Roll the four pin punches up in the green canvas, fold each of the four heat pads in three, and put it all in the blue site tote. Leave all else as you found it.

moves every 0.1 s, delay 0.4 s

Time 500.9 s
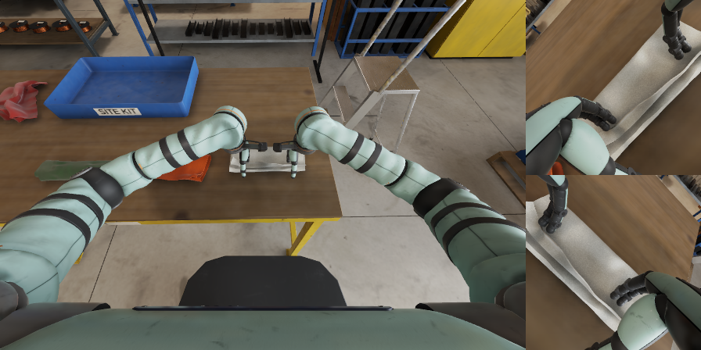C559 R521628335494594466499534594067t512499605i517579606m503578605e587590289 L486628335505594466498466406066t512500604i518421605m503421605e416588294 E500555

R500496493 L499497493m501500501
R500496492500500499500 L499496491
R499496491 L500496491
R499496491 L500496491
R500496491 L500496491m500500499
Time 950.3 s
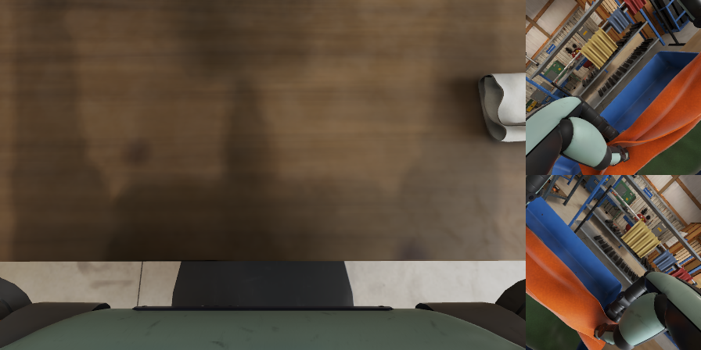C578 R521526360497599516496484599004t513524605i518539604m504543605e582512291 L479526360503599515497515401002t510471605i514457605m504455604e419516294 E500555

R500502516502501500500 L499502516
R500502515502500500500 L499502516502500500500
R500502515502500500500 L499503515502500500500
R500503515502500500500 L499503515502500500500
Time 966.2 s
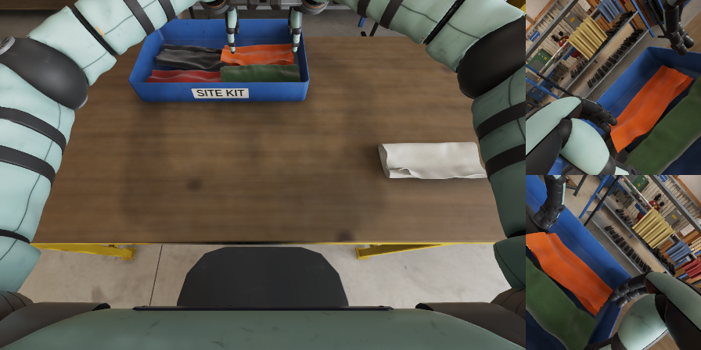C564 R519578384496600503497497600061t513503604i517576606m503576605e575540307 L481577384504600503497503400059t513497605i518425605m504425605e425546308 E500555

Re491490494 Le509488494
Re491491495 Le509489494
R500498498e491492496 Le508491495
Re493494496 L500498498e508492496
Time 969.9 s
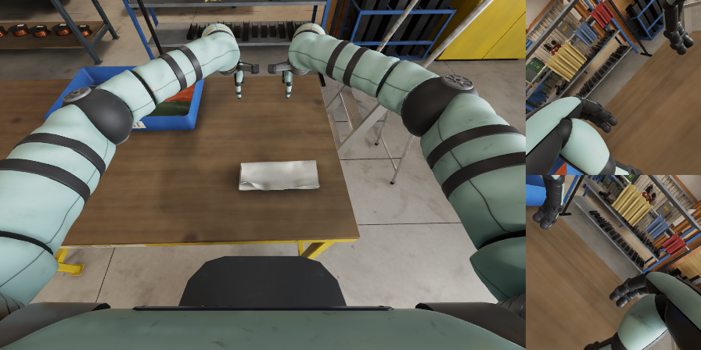C559 R519602395496600503497497600061t513503604i517576606m503576605e566552311 L481601395503600503497503400059t513497605i518425605m504425605e431557311 E500555

hold
hold
hold
hold
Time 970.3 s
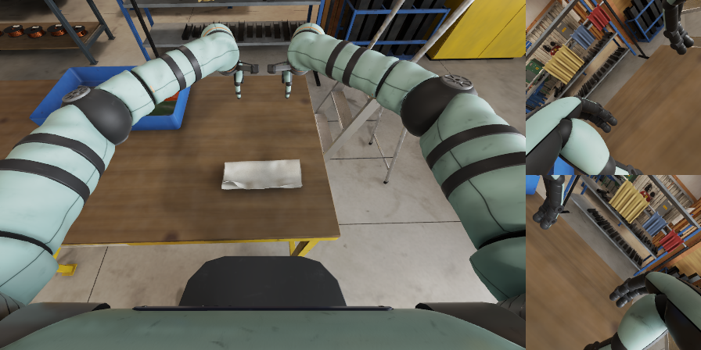C559 R518602395496600503497497600061t513503604i517576606m503576605e565552311 L480601395503600503497504400059t513497605i518425605m504425605e430557311 E500555

hold
hold
hold
hold
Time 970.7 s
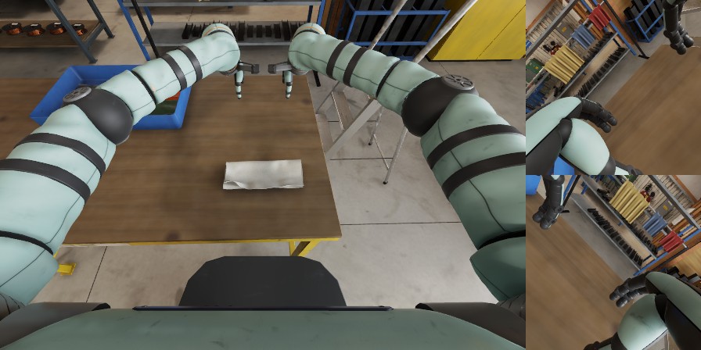C559 R519602395496600503497497600061t513503604i517576606m503576605e568552311 L481602395504600503497503400059t513497605i518425605m504425605e433556311 E500555

hold
R500498487 L498498487
R501499474 L495499474
R501500463499500500500 L493500463
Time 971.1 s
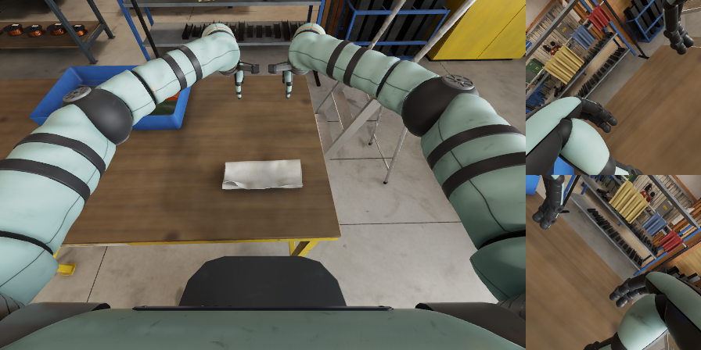C559 R519602395496600503497497600061t513503604i517576606m503576605e567552311 L481601395504600503497504400059t513497605i518425605m504425605e432556311 E500555

R500501456 L491501456499500500500
R500503454 L491503454
R501506456498500500500 L492506455498499499500
R501508458e518500493 L494507457
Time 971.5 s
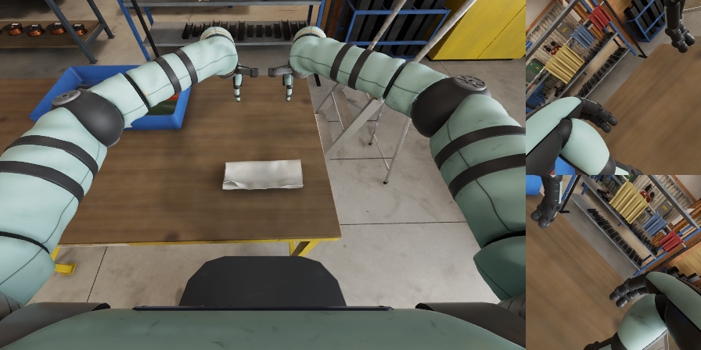C559 R519602390496600504497496600061t513503604i517576606m503576605e573552310 L480602390504600504497504400059t513497605i518425605m504425605e426558310 E500555

R501509458 L496508459
R502509459 L497509460e484503491
R502510461 L498510460e486503491
R502512462 L500511461
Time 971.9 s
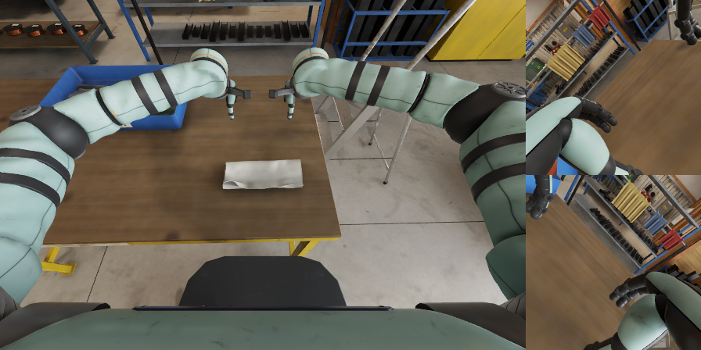C559 R519604371496600503497497600061t513503604i517576606m503576605e585552307 L476604371504600504498504400059t513497605i518425605m504425605e411561305 E500555

R502513463 L501513463
R503517464 L502518465
R503521467 L502521467
R502523472 L503522472
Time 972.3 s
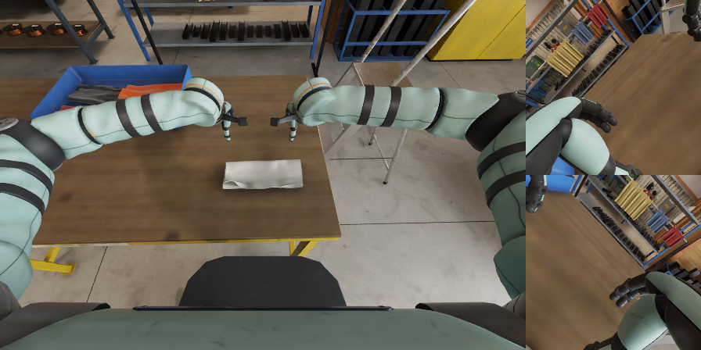C559 R520608354496600502497498600061t513503604i517576606m503576605e592553303 L474608354505600503498503400059t513497605i518425605m504425605e402563300 E500555

R502522477 L502522477
R501517483499500500500 L502517482
R501512488 L501512488
R500505493 L500506493
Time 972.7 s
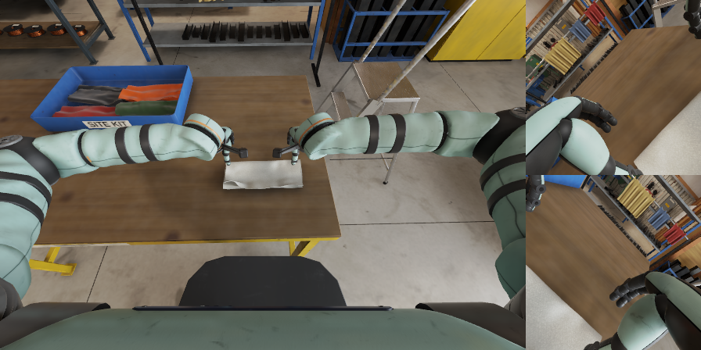C559 R521617339496600502497498600061t513503604i517576606m503576605e596559300 L475616338505600503498503400059t513497605i518425605m504425605e399569296 E500555

R500500497e498498502 L500501497
R500499499
hold
hold
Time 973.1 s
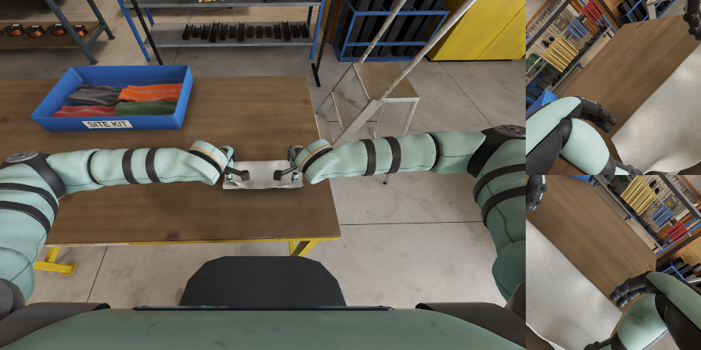C559 R521625331496600501497499600061t513503604i517576606m503576605e597565298 L476624331505600503498503400059t513497605i518425605m504425605e399575294 E500555

hold
R500501498 L500500499
R500504496 L500503499
R501507495 L500505499
